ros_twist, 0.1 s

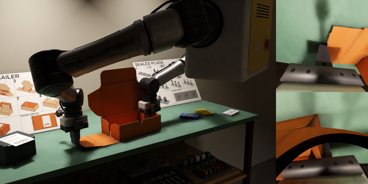R 419 -163 25, 0 0 -100, -29 -96 0, 9. L 528 204 31, 0 0 -100, -29 -96 0, 0. Base. Camera -285 900 442, 57 -79 -21, -81 -58 -2

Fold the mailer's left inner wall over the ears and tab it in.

right_twist: {linear: {x: 0.000, y: 0.000, z: 0.000}, angular: {x: 0.00, y: 0.00, z: 0.00}}
right_gripper: {position: 0.006}
left_twist: {linear: {x: -0.005, y: -0.023, z: -0.021}, angular: {x: 0.00, y: 0.00, z: 0.00}}
left_gripper: {position: 0.000}
cmd_vel: {linear: {x: 0.000, y: 0.000}, angular: {z: 0.00}}
